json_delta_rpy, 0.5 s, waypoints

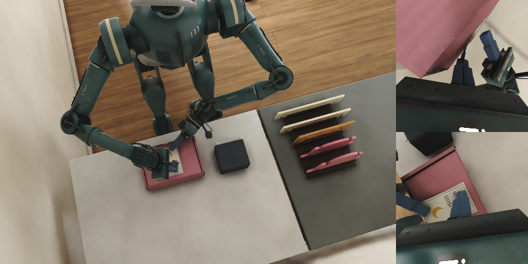R 502 -151 112, 16 43 -89, 95 -31 2, 0. L 414 -133 107, 46 -85 -26, 46 -2 89, 0. Base. Camera 787 -150 1381, -30 10 -95, 32 95 0

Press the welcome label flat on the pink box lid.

{"right": {"position": {"x": -3.3, "y": -1.3, "z": -16.6}, "rotation": {"roll": 0.0, "pitch": -0.1, "yaw": 0.4}}, "left": {"position": {"x": 0.1, "y": 0.1, "z": -0.1}, "grip": 0.15}, "base": {"forward": -0.1, "left": 0.0, "turn_left": 0.0}}
